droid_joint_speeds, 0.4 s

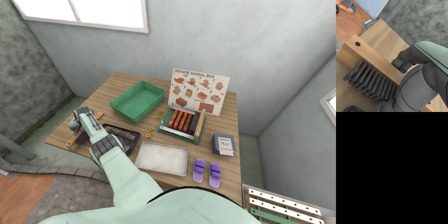R joints -71 55 29 18 -51 -40, 286 773 47, 10 1 -100, -20 98 -1, 65, tips 20 14 149, 31 98 150, 8 98 150, -14 49 70. Torso joints 635. Base. Head 28 48. Camera 100 38 813, 59 31 -74, 47 -88 0

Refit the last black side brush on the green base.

[0.06, -0.15, 0.80, -0.07, -0.64, 0.15, 0.56, 0.000, 0.000, 0.000, 0.000, 0.000, 0.000, 0.000, 0.000, 0.000, 0.000, 0.005, -0.007, 0.000, 0.000, 0.000, 0.000, 0.00, 0.00]
